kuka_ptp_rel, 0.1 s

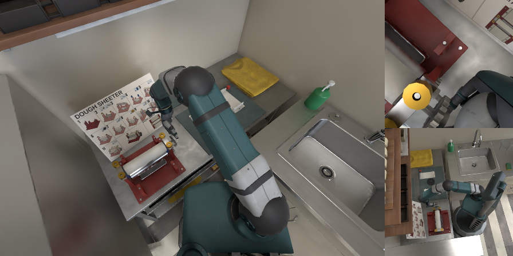R joints -35 55 83 67 -2, 407 261 131, -72 -52 -46, 37 28 -89, 11, tips 16 28 124, 16 64 125, 7 45 63. Torso joints 769. Base. Camera 9 174 856, 53 1 -85, 1 -100 0

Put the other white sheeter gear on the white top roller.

PTP_REL {A1 -0.54, A2 -0.07, A3 0.09, A4 -0.01, A5 0.04}
GRIP(0.0)
